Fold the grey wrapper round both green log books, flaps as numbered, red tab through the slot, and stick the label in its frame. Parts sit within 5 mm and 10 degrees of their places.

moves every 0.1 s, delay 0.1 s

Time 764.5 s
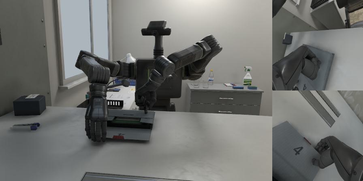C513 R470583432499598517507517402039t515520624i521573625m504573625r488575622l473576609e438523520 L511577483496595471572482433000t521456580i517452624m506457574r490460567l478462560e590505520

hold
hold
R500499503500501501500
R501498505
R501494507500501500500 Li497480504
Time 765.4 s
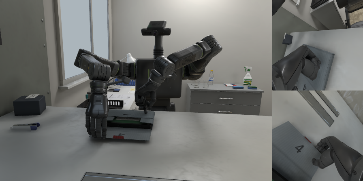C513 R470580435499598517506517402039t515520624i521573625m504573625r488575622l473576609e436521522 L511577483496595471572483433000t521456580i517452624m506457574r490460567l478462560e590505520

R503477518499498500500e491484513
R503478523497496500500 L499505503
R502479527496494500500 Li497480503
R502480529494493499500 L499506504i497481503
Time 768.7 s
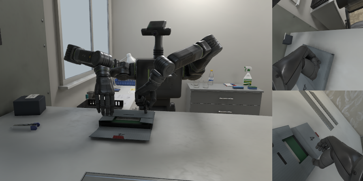C513 R472569458500600507522507403039t515520624i521573625m504573625r488575622l473576609e417516543 L511577484496595470572482433000t521456580i517451625m506457574r490460567l478462560e590505520

R494501443510510503500e549501452
R495504449509508503500e549508456 Li497481503
R497509460508507502500e544513464
R497515474505505501500e532515474
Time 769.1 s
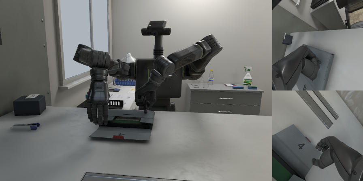C513 R470570437498598521510521403039t515520624i521573625m504573625r488575622l473576609e435516525 L511577484496595470572483433000t521456580i517452625m506457574r490460567l478462560e590505520

R497518486503503501500
R498521495502501501500
R499523500
R500520501501500500500 Li497482503
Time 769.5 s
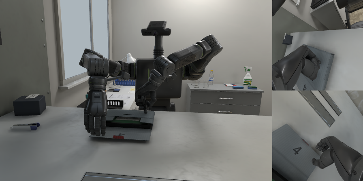C513 R470578432498596526506527404039t515520624i521573625m504573625r488575622l473576609e444521517 L511577484496595470572482433000t521456580i517452625m506457574r490460567l478462560e590505520

R500514502
R500507502
hold
hold
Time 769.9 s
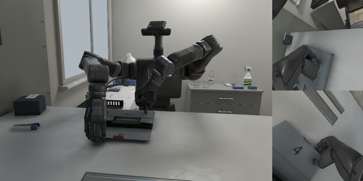C513 R470583432498596527506527404039t515520624i521573625m504573625r488575622l473576609e443524517 L511577484496595470572483433000t521456580i517452625m506457574r490460567l478462560e590505520

R501500503
R501499504
R501499506
R501499508
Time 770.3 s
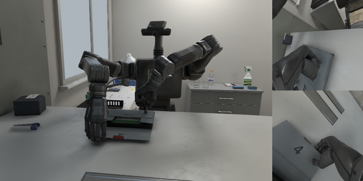C513 R470583433498596527506527404039t515520624i521573625m504573625r488575622l473576609e443524517 L511577484496595470572483433000t521456580i517452625m506457574r490460567l478462560e590505520

R501496507i500500501
R501492506 Li497482503
R501487505499500500500
R501484506498500500500e496489506
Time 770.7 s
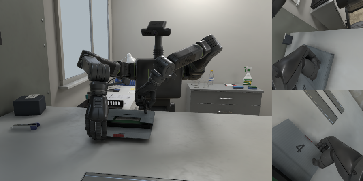C513 R470581435498596527506527404039t515520624i521574626m504573625r488575622l473576609e441523519 L511577484496595470572483433000t521456580i517452625m506457574r490460567l478462560e590505520

R501483509497500500500
R502482511496500500500i500498499
R502484512495500500500
R502487510496500500500 Li497483503
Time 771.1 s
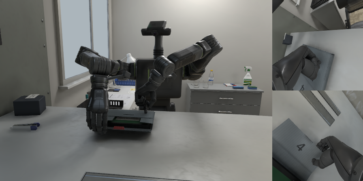C513 R470575438498597523506523403039t515520624i521574626m504573625r488575622l473576609e438518522 L511577484496595470572483433000t521456580i517452625m506457574r490460567l478462560e590505520

R501493507497500500500
R501497503
hold
Ri500497500
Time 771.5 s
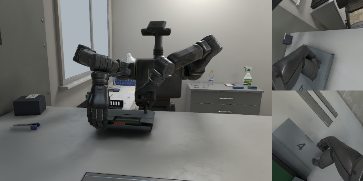C513 R470573440498598519506519402039t515520624i521574625m504573625r488575622l473576609e434516525 L511577484496595470572483433000t521456580i517452625m506457574r490460567l478462560e590505520

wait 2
R501495506499499500500
R501491511497497499500
R502485519495495499500
R502483526494493499500
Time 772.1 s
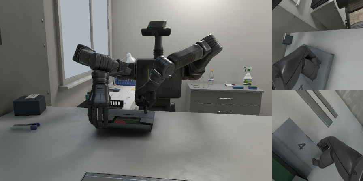C513 R471572441498598518508518402039t515520624i521573626m504573625r488575622l473576609e433516526 L511577484496595471572483433000t521456580i517452625m506457574r490460567l478462560e590505520

R503481530493493499500e476492526
R503482531493493499500e477493527
R503485532493494499500
R504488532494494499500
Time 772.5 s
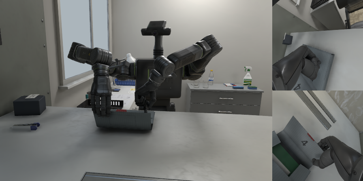C513 R471565451498600509516509402039t515520624i521574626m504573625r488575622l473576609e424513536 L511577484496595471572483433000t521456580i517452625m506457574r490460567l478462560e590505520

R504492533495494499500 Li497482504
R504495533495494499500i500497499
R504500533495495499500
R504505532495495498500 Li497483504
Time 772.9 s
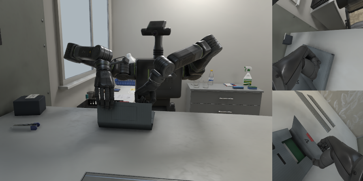C513 R472562463499600500524500403039t515520624i521573625m504573625r488575622l473576609e415515546 L511577484496595471572483433000t521456580i517452625m506457574r490460567l478462560e590505520

R503511531495495498500e482514524 Li497484504
R503515529495494498500
R503519526495494498500i501498500
R503520522495495498500
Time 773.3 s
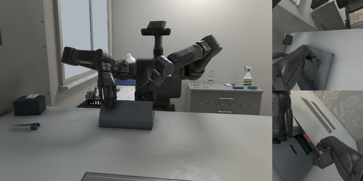C513 R473565474502600493531492405038t515520624i521572625m504573625r488575622l473576609e408520555 L511577484496595471572483433000t521456580i517452625m506457574r490460567l478462560e590505520

R503518518497497499500i501498500
R503515514499498500500i500498500
R503511510500499500500
R502507507
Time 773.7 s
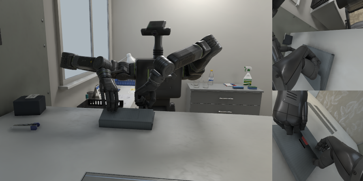C513 R474572481504599488535487407039t515520624i522573625m504573625r488575622l473576609e404527561 L511577484496595470572483433000t521456580i517452624m506457574r490460567l478462560e590505520

R501503504500500500500
hold
hold
hold
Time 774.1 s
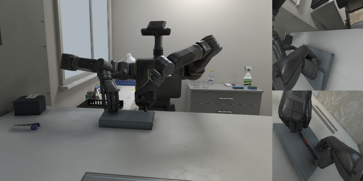C513 R474574482505599487535487407039t515520624i521573625m504573625r488575622l473576609e403528562 L511577484496595470572483433000t521456580i517452625m506457574r490460567l478462560e590505520

L500506503
L501506504
R501501500501500501500
R501502500503500501500i499498500 L501505504
R501503500507500503500i499498500
R501503500511500504500
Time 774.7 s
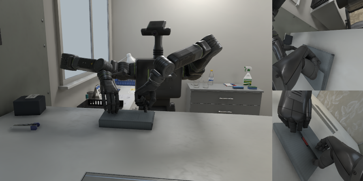C513 R474575482504599489535488407038t515520624i521573625m504573625r488575622l473576609e403527561 L511577484496595470572482433000t521456580i517452624m506457574r490460567l478462560e590505520

R502503499511500504500
R502502500509500504500
R501502501506500503500 Li497483503
hold
